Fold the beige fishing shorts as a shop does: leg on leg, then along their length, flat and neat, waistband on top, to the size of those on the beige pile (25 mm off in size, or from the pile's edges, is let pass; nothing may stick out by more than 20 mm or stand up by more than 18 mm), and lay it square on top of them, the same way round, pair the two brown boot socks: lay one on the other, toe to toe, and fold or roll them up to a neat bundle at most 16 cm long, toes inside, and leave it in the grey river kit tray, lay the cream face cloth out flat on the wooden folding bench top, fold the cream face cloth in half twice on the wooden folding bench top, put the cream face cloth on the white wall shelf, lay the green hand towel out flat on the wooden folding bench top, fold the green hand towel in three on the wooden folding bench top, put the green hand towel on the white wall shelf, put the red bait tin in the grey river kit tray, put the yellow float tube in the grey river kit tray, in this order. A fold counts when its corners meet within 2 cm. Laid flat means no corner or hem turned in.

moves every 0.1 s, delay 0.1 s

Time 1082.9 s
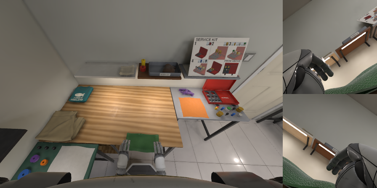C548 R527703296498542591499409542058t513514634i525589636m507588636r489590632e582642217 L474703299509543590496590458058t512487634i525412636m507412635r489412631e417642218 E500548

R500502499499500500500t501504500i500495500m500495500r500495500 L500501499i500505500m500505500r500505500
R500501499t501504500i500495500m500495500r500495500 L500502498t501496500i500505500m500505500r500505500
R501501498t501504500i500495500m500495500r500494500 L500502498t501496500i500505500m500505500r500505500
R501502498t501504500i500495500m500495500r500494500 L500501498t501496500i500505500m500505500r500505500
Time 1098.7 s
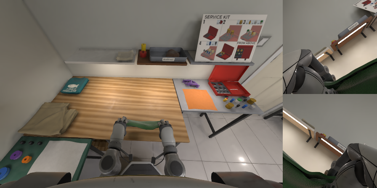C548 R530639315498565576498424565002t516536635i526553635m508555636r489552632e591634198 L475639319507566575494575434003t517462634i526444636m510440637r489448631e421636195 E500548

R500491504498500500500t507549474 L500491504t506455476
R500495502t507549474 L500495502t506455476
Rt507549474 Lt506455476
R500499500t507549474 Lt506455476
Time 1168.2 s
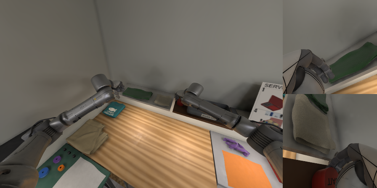C535 R583625402534592518454500589050t513518634i526584636m507583635r489545562e621585294 L461598393505597525479526406045t514480634i525419635m506419635r489418632e389597310 E508535

Rt501518497
Rt501518497r500501499
Rt500518497
Rt500518497
R499497498t500518497
R499493498t500518497
R499487498t500518497
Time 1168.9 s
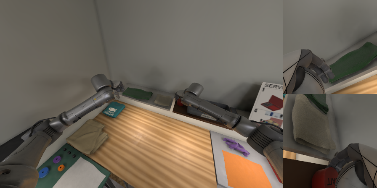C535 R582625401534592518454500589050t513518634i526584636m507583635r489546560e621585294 L461598393505597525479526406045t514480634i525419635m506419635r489418632e389597310 E508535

R499482497t500518497
R499479496t500518497
R500479496t500518497
R502479495t500518497
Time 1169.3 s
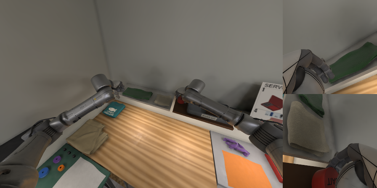C535 R582617401535592518454500589050t513518634i526584636m507583635r489546560e622582294 L461598393505597525479526406045t514480634i525419635m506419635r489418632e389597310 E508535

R504479493t500518497
R508481490t500518497
R509485489t500518497
R511490489t500518497
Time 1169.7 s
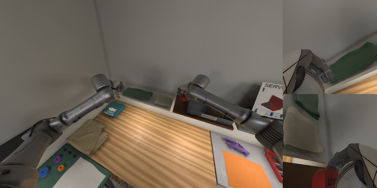C535 R584610398535592518453500588050t513518634i526584636m507583635r489546560e625578293 L461598393506597525479526406045t514480634i525419635m506419635r489418632e389597310 E508535

R512494488t500518497
R514496487t500518497
R516497486t500518497
R517497486t500518497
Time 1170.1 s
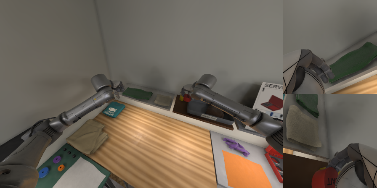C535 R590607393535592518453500588050t513518634i526584636m507583635r489546560e629576289 L461598393505597525479526406045t514480634i525419635m506419635r489418632e389597310 E508535

R516498486t500518497
R516499486t500518497
R516500487t500518497
R516502488t500518497 L500499499
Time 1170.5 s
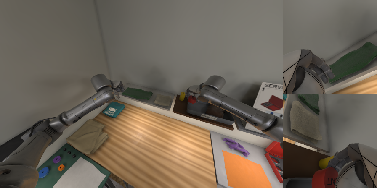C535 R597607388535592518454500589049t513518634i526584636m507583635r489546560e635575282 L461598393506597525479526406045t514480634i525419635m506419635r489418632e389597310 E508535

R515504488t500518497
R513506489t500518497
R510505492t500518497
R506503494t500518497
